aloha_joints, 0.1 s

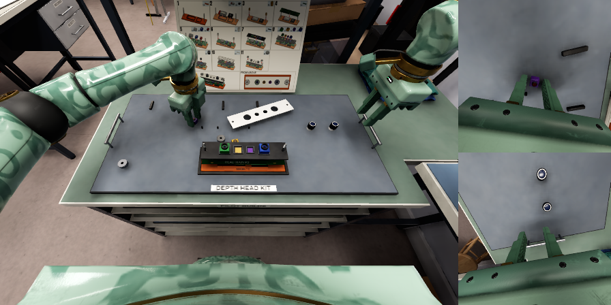R joints 118 64 -109 102 -115 101 -84, 497 -359 113, 0 2 -100, 100 0 0, 33. L joints 84 23 -76 81 111 -115 -23, 562 112 29, 0 0 -100, 89 -45 0, 30. Torso joints 253. Base. Head 0 58. Camera 172 0 452, 53 0 -85, 0 -100 0
[1.461, 0.396, -1.330, 1.420, 1.935, -2.006, -0.394, 0.27, 2.054, 1.119, -1.902, 1.784, -1.998, 1.760, -1.472, 0.30, 0.253, 0.000, 0.000, 0.000, 0.000, 1.013]

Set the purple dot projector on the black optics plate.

[1.460, 0.396, -1.331, 1.421, 1.935, -2.006, -0.393, 0.00, 2.053, 1.119, -1.902, 1.783, -1.998, 1.760, -1.473, 0.30, 0.253, 0.000, 0.000, 0.000, -0.002, 1.010]
